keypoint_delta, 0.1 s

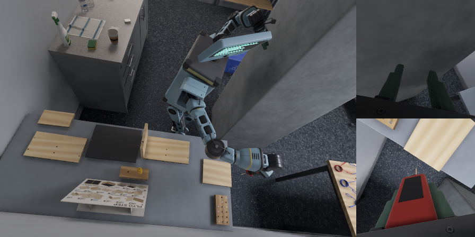R 626 1004 225, 0 100 0, -63 0 77, 42. L 726 692 1012, 66 64 -39, -51 0 -86, 40. Base. Camera 2058, 13 87 48, 99 -15 0

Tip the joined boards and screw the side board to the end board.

R475514460489500506507500495 L500500500 B500500500
